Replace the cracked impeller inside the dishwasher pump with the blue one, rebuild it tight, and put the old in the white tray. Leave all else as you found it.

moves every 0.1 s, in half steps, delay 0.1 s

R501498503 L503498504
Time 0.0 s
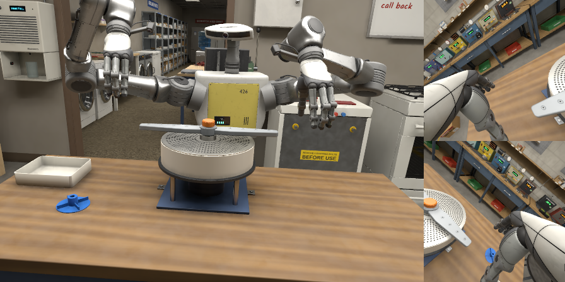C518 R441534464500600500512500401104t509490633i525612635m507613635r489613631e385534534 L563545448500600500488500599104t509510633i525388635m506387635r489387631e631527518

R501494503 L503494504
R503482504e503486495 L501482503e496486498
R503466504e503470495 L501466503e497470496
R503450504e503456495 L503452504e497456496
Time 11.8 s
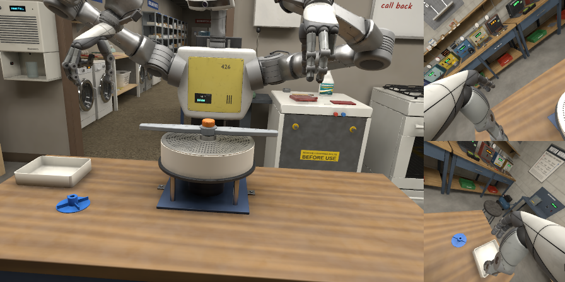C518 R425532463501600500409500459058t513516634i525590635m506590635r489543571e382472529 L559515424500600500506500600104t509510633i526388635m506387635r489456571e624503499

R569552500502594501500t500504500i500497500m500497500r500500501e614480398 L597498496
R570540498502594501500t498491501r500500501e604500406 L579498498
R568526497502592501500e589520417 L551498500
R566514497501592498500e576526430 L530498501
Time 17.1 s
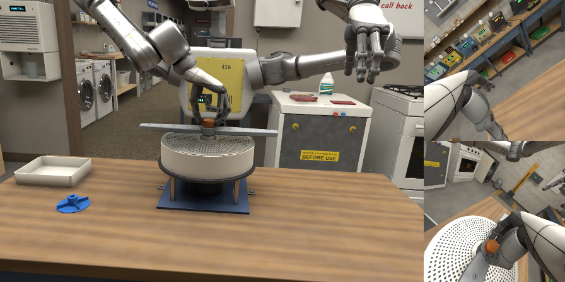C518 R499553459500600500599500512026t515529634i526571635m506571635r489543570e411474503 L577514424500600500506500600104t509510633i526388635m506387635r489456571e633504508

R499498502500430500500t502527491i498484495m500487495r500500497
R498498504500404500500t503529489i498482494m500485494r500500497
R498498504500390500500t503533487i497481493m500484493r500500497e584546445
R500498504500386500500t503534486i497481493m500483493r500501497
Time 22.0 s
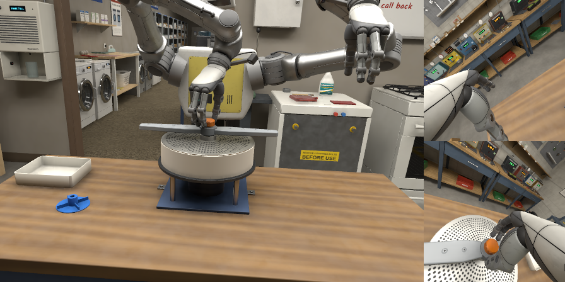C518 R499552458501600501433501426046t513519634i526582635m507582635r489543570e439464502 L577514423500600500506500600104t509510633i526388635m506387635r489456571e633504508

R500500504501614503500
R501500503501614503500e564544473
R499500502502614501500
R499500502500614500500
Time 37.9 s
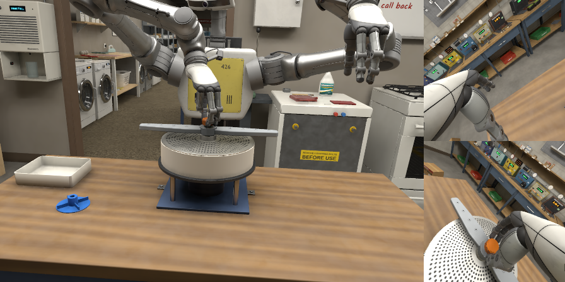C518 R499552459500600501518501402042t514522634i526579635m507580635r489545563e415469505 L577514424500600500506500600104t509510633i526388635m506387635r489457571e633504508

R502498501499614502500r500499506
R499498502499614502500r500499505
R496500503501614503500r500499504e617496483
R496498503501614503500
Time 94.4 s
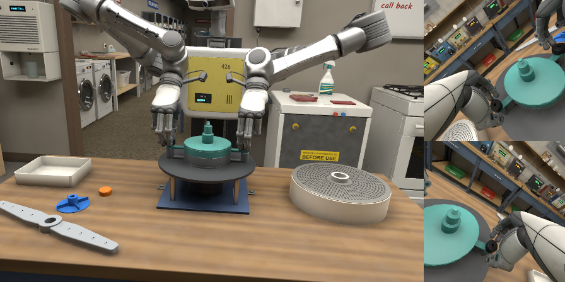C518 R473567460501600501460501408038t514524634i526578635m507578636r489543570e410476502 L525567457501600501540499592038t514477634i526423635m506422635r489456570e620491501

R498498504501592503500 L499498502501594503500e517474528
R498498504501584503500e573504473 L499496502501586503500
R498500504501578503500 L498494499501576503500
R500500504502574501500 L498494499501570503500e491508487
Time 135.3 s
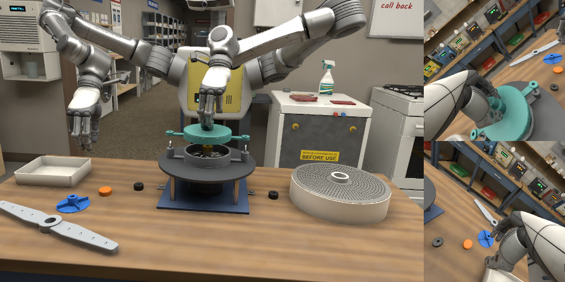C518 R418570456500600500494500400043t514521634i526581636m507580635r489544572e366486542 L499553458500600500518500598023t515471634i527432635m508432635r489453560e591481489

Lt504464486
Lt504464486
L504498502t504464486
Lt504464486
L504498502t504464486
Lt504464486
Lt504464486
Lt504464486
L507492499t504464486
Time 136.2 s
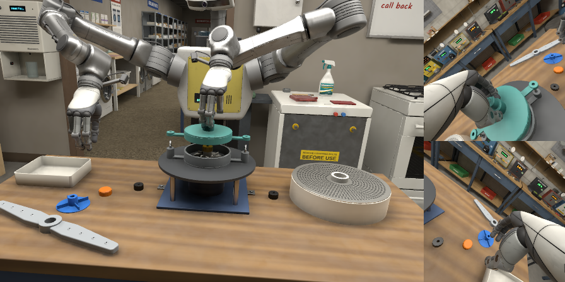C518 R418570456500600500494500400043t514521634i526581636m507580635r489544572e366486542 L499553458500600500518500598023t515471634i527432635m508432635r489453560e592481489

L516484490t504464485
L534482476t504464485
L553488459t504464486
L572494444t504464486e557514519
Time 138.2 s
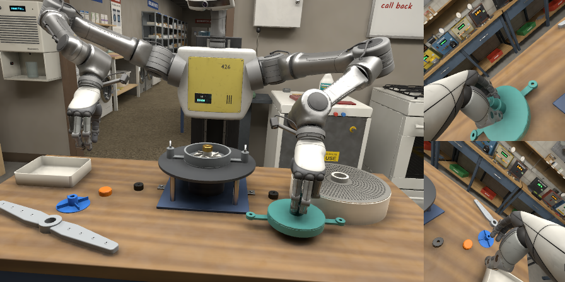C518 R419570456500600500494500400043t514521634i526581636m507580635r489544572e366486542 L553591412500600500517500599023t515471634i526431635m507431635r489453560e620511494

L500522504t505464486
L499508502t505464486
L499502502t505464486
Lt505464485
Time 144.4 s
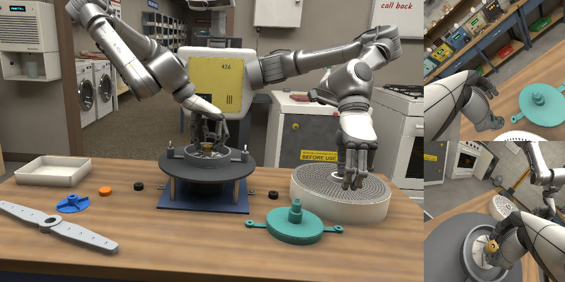C518 R499570458500600500600500505027t515528634i526571636m506572636r489544572e410482499 L576570411500600500506500600049t513482634i526417636m507416636r489456571e631499507

Rt501504500i500499500m500495500
R496500503t501504500m500499499
R496500503t500500499i499497499m500499499
Rt501513496i499490497m500493497r500500498
R498498504500496500500t502525491i498483495m500485494r500500497
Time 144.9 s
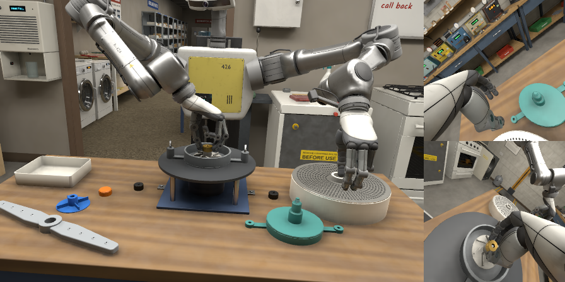C518 R499571458500600500600500505021t516532634i526569636m507570635r489544571e410482499 L577570411500600500506500600049t513482634i526417636m507416636r489456571e631499507

R498498504500488500500t504534486i497479493m499481492
R496498503500474500500t503533486i496481493r500500497
R496498503500458500500t503534486i496482493r500500497 L496496503
R496498503500430500500t503533486r500500497
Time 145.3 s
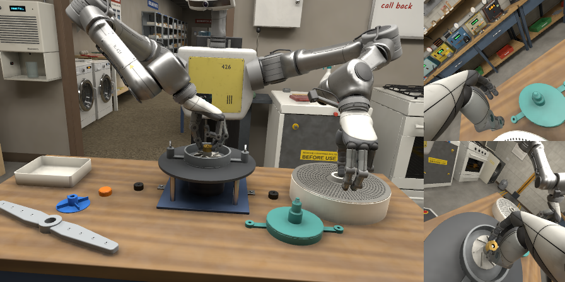C518 R499571459500600500597500523018t516533633i526567635m505568635r489544567e411486496 L576570411500600500506500600049t513482634i526417636m507416636r489456571e631499507

R499498502500404500500t503533486i497481493r500501497
R499498502500390500500t503533486r500501497
R498498504500388500500t503533486r500501497e598538459
R498498504500388500500t503533486r500501497
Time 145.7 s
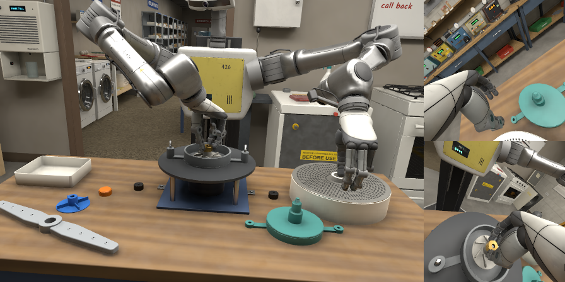C518 R499571458501600500557500582018t516533633i526567636m505568635r489545563e425494488 L576570411500600500506500600049t513482634i526417636m507416636r489456571e631499507

R498498504499388502500t503533486
R497498505499388502500t503533486r500501498e605512484
R499498506499388502500t503533486r500501498
R499498506499388502500t503534486r500501499
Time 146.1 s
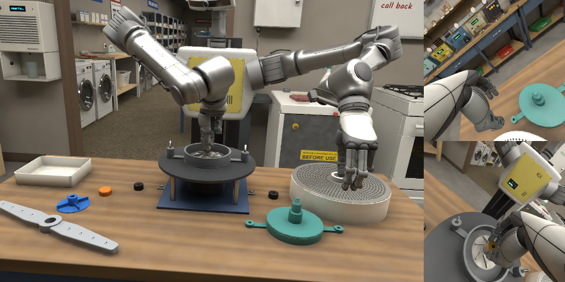C518 R499571458501600500482500598018t516532634i526566635m505567635r489546561e444496485 L576570411500600500506500600049t513482634i526417636m507416636r489456571e631499507

R497500505497386501500t503534486
R497500505497386501500t503534485i497483493m501485493e558470513
R497500505497388501500t502534485
R497500505499388502500t502534485m500485493
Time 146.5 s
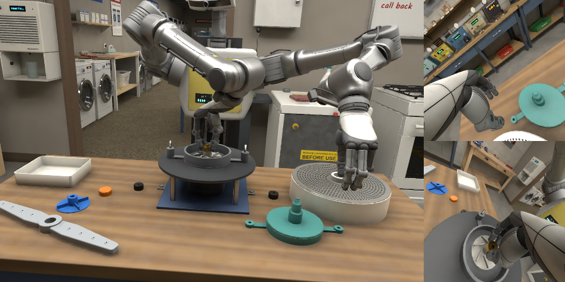C518 R499570458501600501417501555018t516532634i526566635m507567635r489546560e455490487 L576570411500600500506500600049t513482634i526417636m507416636r489456571e630499507

R497500505497386501500t502535485
R497498505497386501500t502535486e498450521
R497498507497386501500t502535485
R497500507498388499500t502535485
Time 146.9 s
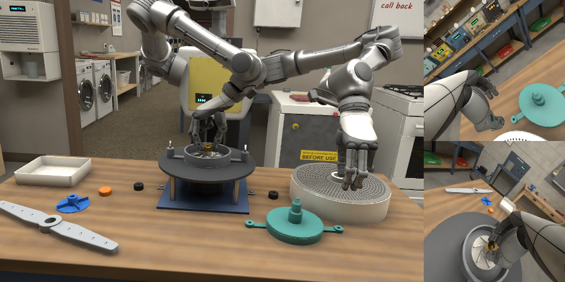C518 R499570458500600500402500479018t516532634i526566635m506566635r489546560e454480492 L576570411500600500506500600049t513482634i526417636m507416636r489456571e630499507

R496500505500388500500t502535485
R496498505500386500500t502534485e436468518
R496498505498386499500t502535485
R495500506499386497500t502534485
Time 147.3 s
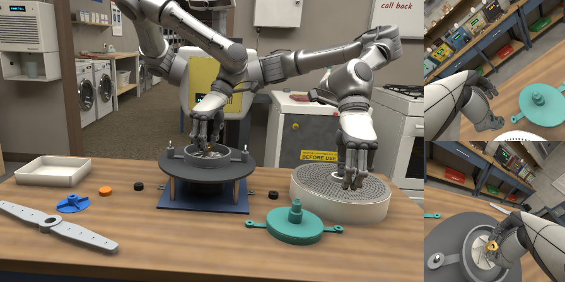C518 R499570458499600500447500415018t516532633i526566635m506567635r489546560e441473495 L576570411500600500506500600049t513482634i526417636m507416636r489456571e630499507

R496500505501386498500t502534485e392500517
R496498505501388498500t502534486
R496498505499390497500t502534486
R496498505500408496500t502534486e406528515
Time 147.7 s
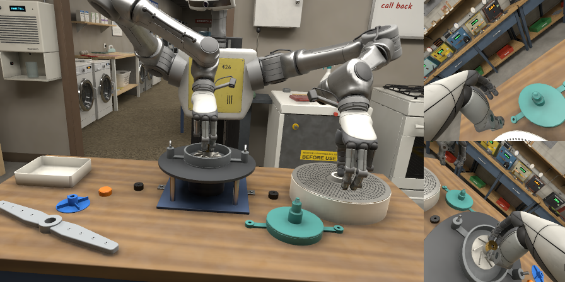C518 R499570458498600500514500401018t516533633i526567635m506567635r489546560e425474498 L576570411500600500506500600049t513482634i526417636m507416636r489456571e630499507

R494498504500430496500t502534486
R496498505501454498500t501533486i497481493
R496498505501470498500t501533486
Rt501533486
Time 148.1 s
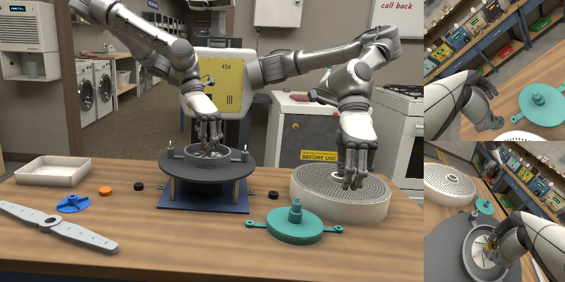C518 R499570458498600500557501418018t516533633i527567635m506567635r489546560e410479500 L577570411500600500506500600049t513482634i526417636m507416636r489456571e630499507

Rt501533486i496482493
Rt501533486
R496498503501500498500t501533486
Rt501533486
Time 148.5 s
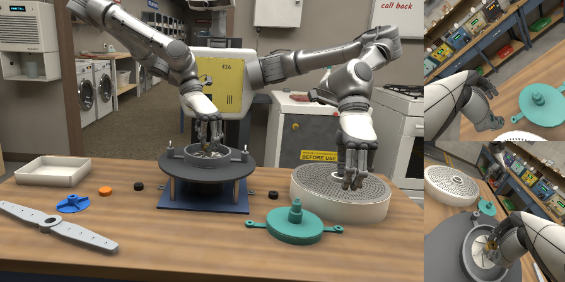C518 R499570458499600500559500419018t516533633i527567635m506567635r489546560e410480500 L576570411500600500506500600049t513482634i526417636m507416636r489456571e630499507

Rt501533486
Rt501526491i497486495m500488495
Rt500509498i499495499m500496499
Rt500499500i500501500m499500500
R496498505501504498500m500501500
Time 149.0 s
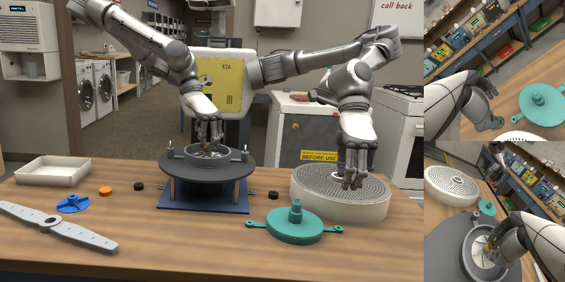C518 R499570458499600500559500419019t516532634i527567635m507568635r489546560e410480500 L576570411500600500506500600049t513482634i526417636m507416636r489456571e630499507

R496500505501508498500i500501500
R498500504500518500500t500499500m500501500
R498500504500534500500t500497499i499502499m500502499
R500498504500564500500t499493500i499506499m500506499r500499503
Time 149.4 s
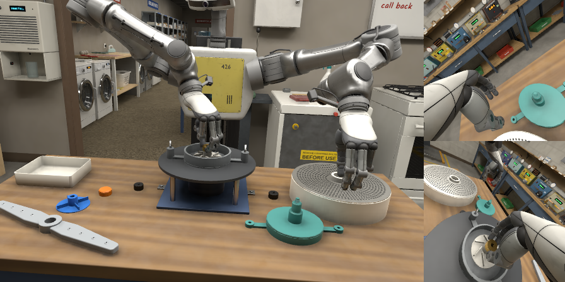C518 R498570458499600500551500414023t515531634i528570636m506570636r489546560e412478500 L576570411500600500506500600049t513482634i526417636m507416636r489456571e630499507

R500498504500594500500t499492500i499510499m500509500r500499506e592468485
R500498504499610502500t499494501i499509500
R501498503499614502500i499504501r500499506
R501498503499616502500i499499500r500499505
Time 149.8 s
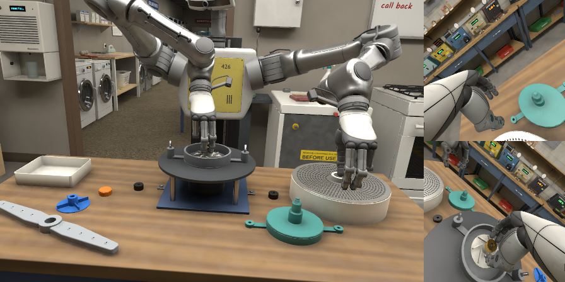C518 R498570458500600501488501401040t514523634i526580635m506578635r489545566e431473497 L576570411500600500506500600049t513482634i526417636m507416636r489456571e630499507

R501498503501614503500r501498504e607512481
R500498504501614503500i500499500
R500498504501614503500r500499501
R498500504501614503500r500500501
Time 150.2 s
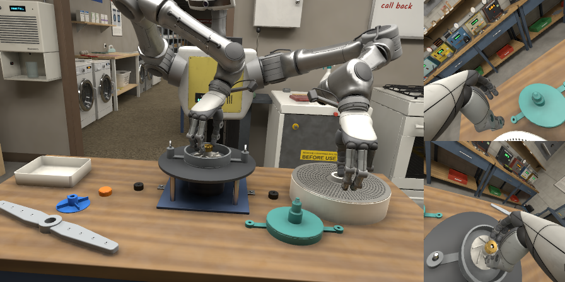C518 R499570458500600500420500441040t514522634i526579635m506579635r490543571e449476493 L576570411500600500506500600049t513482634i526417636m507416636r489456571e630499507

R498500504502614501500
R499500502500614500500e533552478
R499500502500614500500
R501500503500612500500
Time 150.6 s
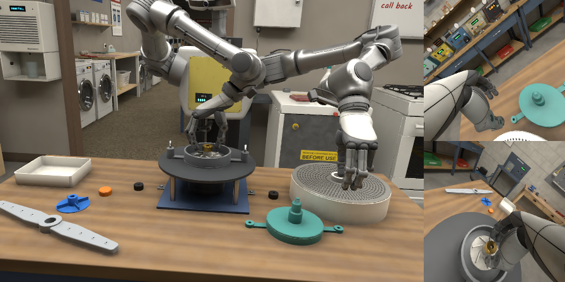C518 R498570458500600500400500508040t514522634i526579636m506579635r489543571e455484490 L576570411500600500506500600049t513482634i526417636m507416636r489456571e630499507

R498500504501612498500
R496500503501612498500e471546482
R496498500501614498500
R497498501501614498500
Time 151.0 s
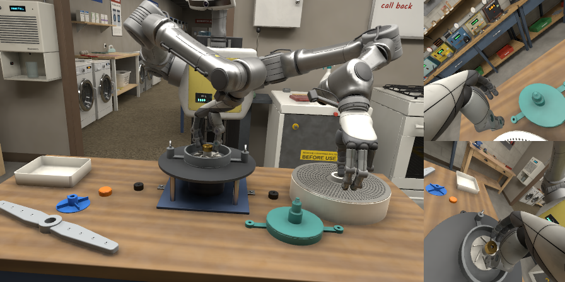C518 R499570459499600500445500583040t514522634i526579636m506579635r489543571e450495485 L576570411500600500506500600049t513482634i526417636m507416636r489456571e630499507

R497498501501614498500
R496500503501614498500e413506505
R496498503499614497500
R499496502499614497500
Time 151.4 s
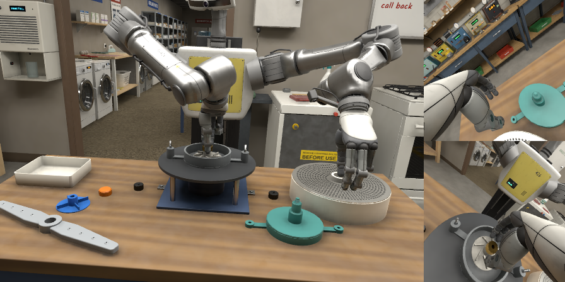C518 R499571459499600500512500599040t514522634i526579636m506579635r489543571e438496485 L576570411500600500506500600049t513482634i526417636m507416636r489456571e631499507

R497496501499614497500
R497498501499614497500
R496498503499610497500e419460543
R498496504497594496500
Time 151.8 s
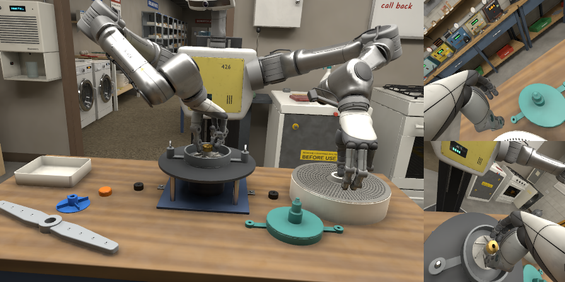C518 R499571458498600500580501560040t514522634i526579636m506579635r489543571e419492491 L576570411500600500506500600049t513482634i526417636m507416636r489456571e631499507

R498496504497570496500
R499498502497546496500
R497498501499528497500
R497498501498512499500
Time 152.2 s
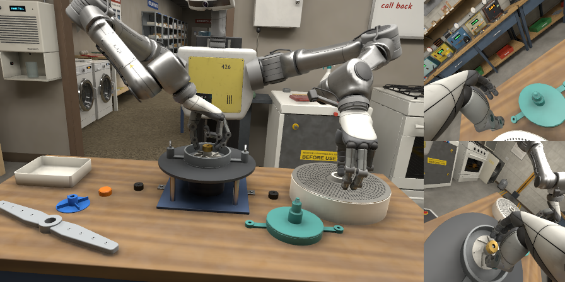C518 R499570459500600500600500508040t514522634i526579636m506579635r489543571e410483498 L576570411500600500506500600049t513482634i526417636m507416636r489456571e631499507

hold
hold
hold
Rt501503500i500496500m501496500
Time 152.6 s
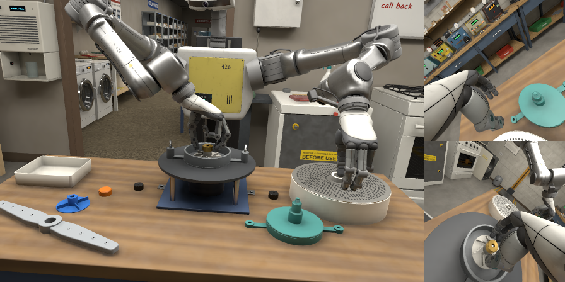C518 R499570458500600500600500505040t514522634i526579636m506579635r489543571e410483499 L576570411500600500506500600049t513482634i526417636m507416636r489456571e630499507

R501500503t501505500i500494500m501495500
R501500503500498500500m500495500
Rt501504500i500494500m500495500
R499498502500498500500t501503500i500494500m500495500
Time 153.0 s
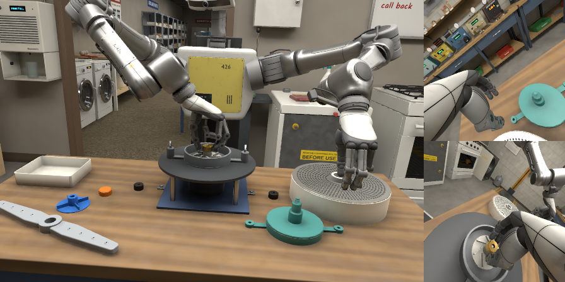C518 R499571458500600500600500506029t515527634i526573636m507573635r489543571e410483498 L576570411500600500506500600049t513482634i526417636m507416636r489456571e630499507

R499498502500498500500t501503500i500494500m500495500
R499498502500494500500t501504500i500494500m500495500
R496498503500490500500i500499500m500495500
R497498501500478500500t500501500i500498499m500499499
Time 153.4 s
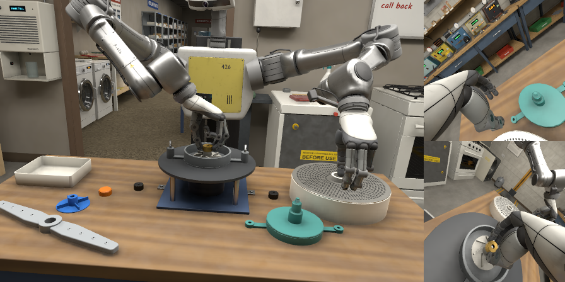C518 R499570458500600500599500510022t515530634i526568636m507568636r489543571e410484498 L576570411500600500506500600049t513482634i526417636m507416636r489456571e631499507

R497498501500460500500t501508498i499494498m500496498r500500499
R498500504500430500500t501515496i498490497m499493496r500500497
R498498504500404500500t501514496
R498498504500390500500t501515496i498490497m500492497r500500497
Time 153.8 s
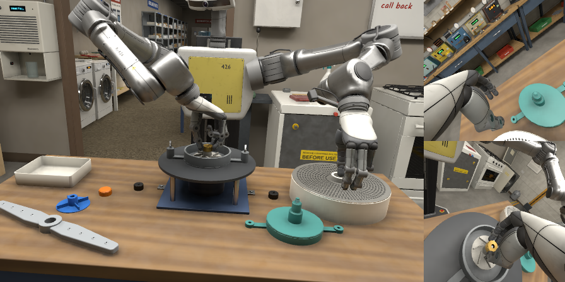C518 R499570458500600500585500553020t515531634i526567636m506567635r489543569e416491492 L576570411500600500506500600049t513482634i526417636m507416636r489456571e631499507

R499498502500388500500t501517495i498489497m500492497r500500497
R499498502500388500500t501519494i498488496m500491496r500500497e607528467
R498498504500388500500t501519494r500500497
R498498504499388502500t501519494r500501497
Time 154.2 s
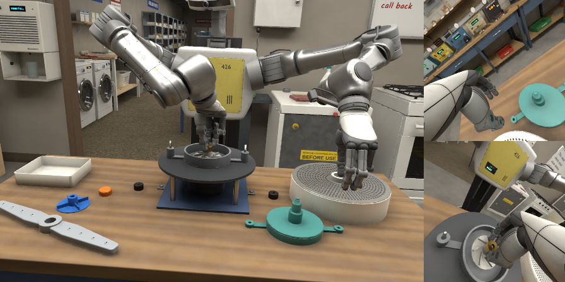C518 R499570458502600500521499598019t515532634i526567636m506567635r489544565e435496486 L576570411500600500506500600049t513482634i526417636m507416636r489456571e631499507

R498498504499388502500t501519494m500491497r500501497
R498498504497388501500t501519494r500501497
R500498504497388501500t501519494e576478508
R500500504496388503500t501519494r500501498
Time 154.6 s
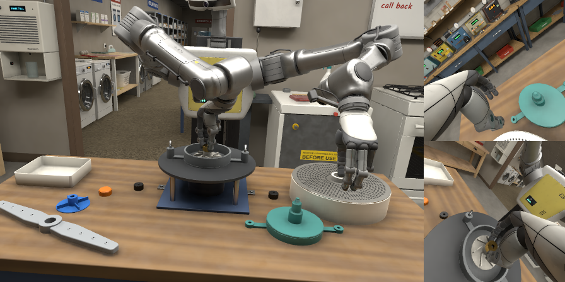C518 R499570458502600501453500588019t515531634i526567635m507567635r489545562e447496485 L576570411500600500506500600049t513482634i526417636m507416636r489456571e630499507

R498500504496388503500t501520494
R498498504497386501500t501520494r499501499
R498498504497386501500t501520494m500492497r499501499
R498500504498386499500t501520494e498450521
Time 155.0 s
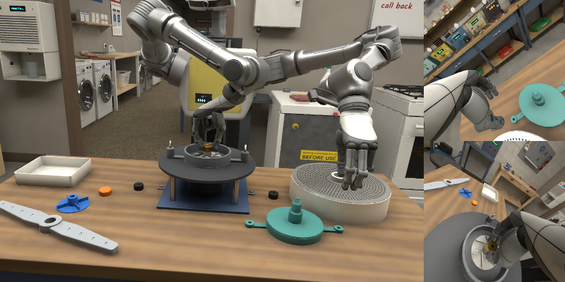C518 R499570458500600501402500518019t515531634i526567635m507567635r489546560e455486489 L576570411500600500506500600049t513482634i526417636m507416636r489456571e630499507

R498500504498388499500t501520494
R500500504498388499500t501520494
R498500504498386499500t501520494
R498498504498386499500t500520494
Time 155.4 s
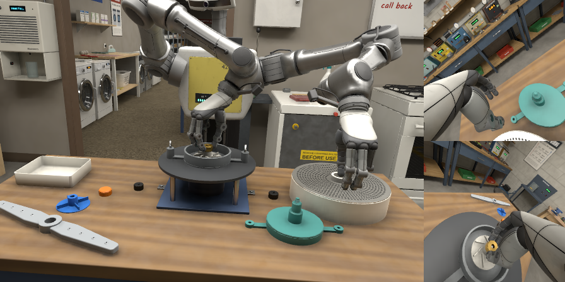C518 R499570458500600501413500451019t515531634i526567635m507567635r488546560e451478492 L576570411500600500506500600049t513482634i526417636m507416636r489456571e630499507

R498498504498386499500t500520494e421476517
R498500504499386497500t500520494
R497500505501386498500t500520494
R497500505501388498500t500520493e390514516
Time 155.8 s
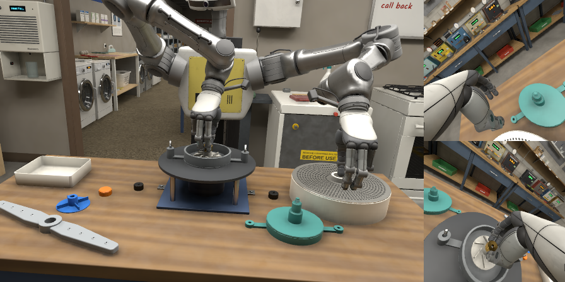C518 R499570458499600500485500401019t515531634i526567635m507567635r488546560e430474497 L576570411500600500506500600049t513482634i526417636m507416636r489456571e630499507

R497498505499390497500t500520493
R497498505500408496500t500520494
R497498505500430496500t500519494
R498498504502454496500t500519494e460522505
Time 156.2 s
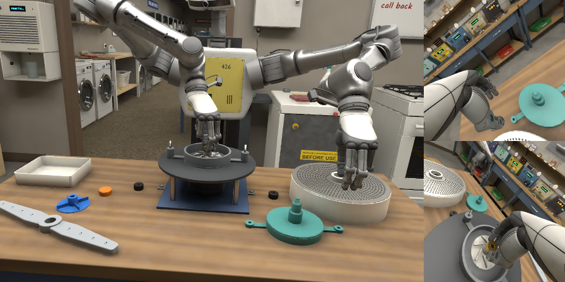C518 R499570458498600500548500412019t515532634i526567635m507567635r488546560e413478500 L576570411500600500506500600049t513482634i526417636m507416636r489456571e631499507

R498498504502470496500t500519494
Rt500519494m499492496
R497498505499496497500t500519494
Rt500519494
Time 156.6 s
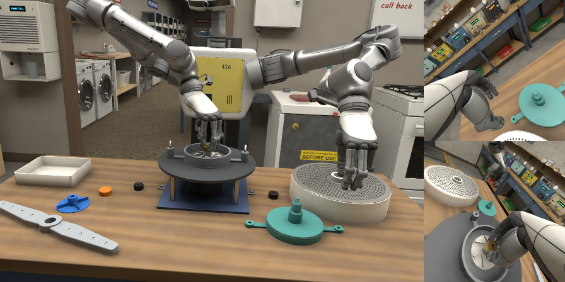C518 R499570458499600500559500419019t515532634i526567635m506567635r488546560e410480500 L576570411500600500506500600049t513482634i526417636m507416636r489456571e631499507

Rt500519494
Rt500515496i499492498m500494498
Rt500505499i500497499m500498499
Rt500499500i500501500m500501500
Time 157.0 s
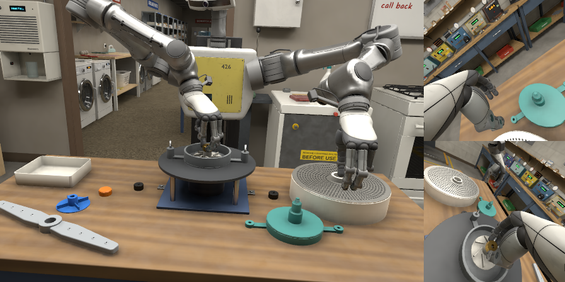C518 R499570458500600499559500419020t515531634i526567636m506567635r488546560e409480500 L576570411500600500506500600049t513482634i526417636m507416636r489456571e630499507

R498500504500504500500
R498500504500508500500t500499500i499500500
R498498504500518500500t500499500i499500500m500501500
R498498504500532500500t500497500i500503500m500503500
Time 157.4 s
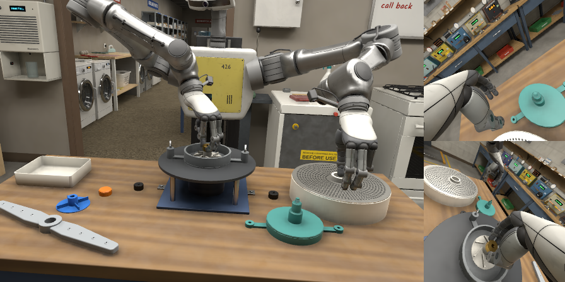C518 R499570458500600500555500417023t515530634i526569636m506569635r488546560e410479500 L576570411500600500506500600049t513482634i526417636m507416636r489456571e630499507

R498500504502564501500t499494500i500509499m500508500r500499503
R500500504502594501500t499493500i500511499m500509500r500499506e590472484
R501498503499610502500r500499507
R502496501499614502500t500498500i500502500r501499506
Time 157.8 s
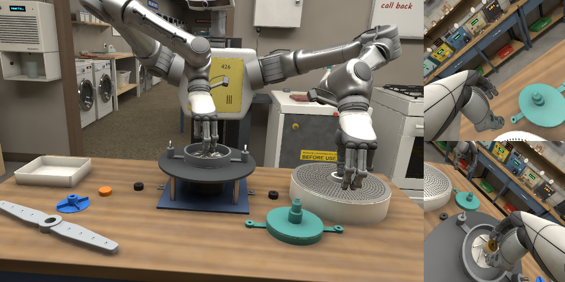C518 R499570459500600501508501400038t514524634i526579635m506577635r489545564e420475499 L576570411500600500506500600049t513482634i526417636m507416636r489456571e630499507

R501498503499614502500r501499505e614500480
R498500504499614502500r501499504
R498498504500614504500
R498498504501614503500
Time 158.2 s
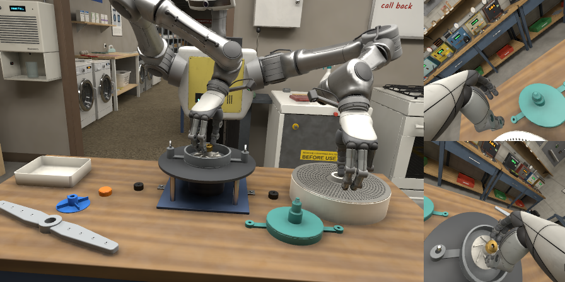C518 R499570458500600500426500433040t514523634i526579635m506579635r490544571e446475494 L576570411500600500506500600049t513482634i526417636m507416636r489456571e630499507

R499500502502614501500
R499500502502614501500e551550478
R499500502502614501500
R499500502500614500500
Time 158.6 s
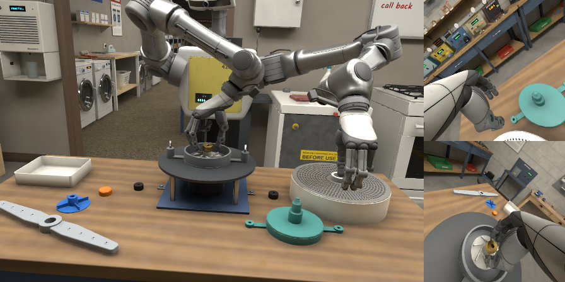C518 R499570458500600500400500497040t514523634i526579635m506579635r490544571e454482491 L576570411500600500506500600049t513482634i526417636m507416636r489456571e630499507

R498500504500614500500
R496498503501612498500e488550479
R497500501501612498500
R497498501501614498500
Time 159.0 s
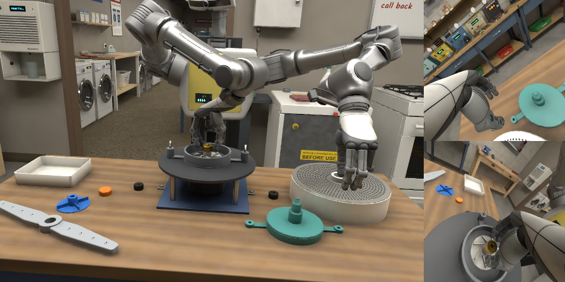C518 R499570458500600500437500577040t514523634i526579635m506579635r490544571e453493486 L576570411500600500506500600049t513482634i526417636m507416636r489456571e630499507

R497500501501614498500
R497498501501614498500e428516496
R496498503501612498500
R496498503501614498500
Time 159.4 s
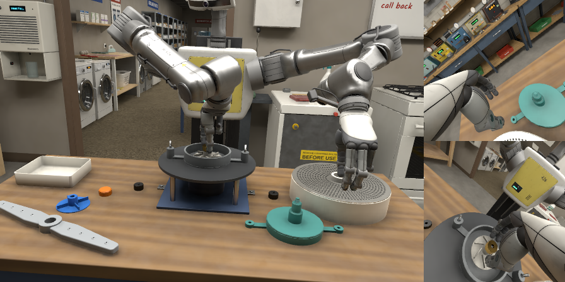C518 R499570458499600500512500599040t514523634i526579635m506579635r490544571e439496485 L576570411500600500506500600049t513482634i526417636m507416636r489456571e630499507

R496498503499614497500
R497498501499616497500
R497498501499614497500e407470537
R497498501499610497500
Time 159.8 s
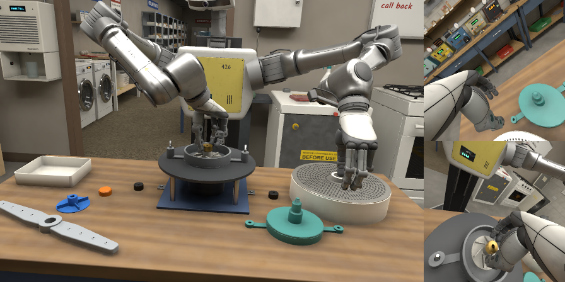C518 R499571458498600501580501559040t514523634i526579635m506579635r490544571e419492491 L576570411500600500506500600049t513482634i526417636m507416636r489456571e631499507

R499496502497592496500
R498496504497570496500
R497496501497546496500
R497498501499528497500
